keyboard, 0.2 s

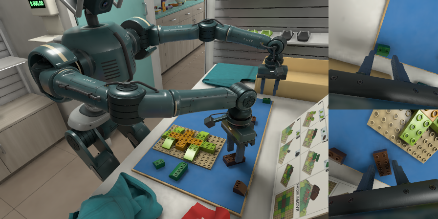R 182 496 496, 0 100 0, -25 0 97, 40. L 427 478 844, 0 100 0, -92 0 40, 39. Base. Camera 543, -5 53 85, 100 9 0

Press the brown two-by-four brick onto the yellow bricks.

R> f10
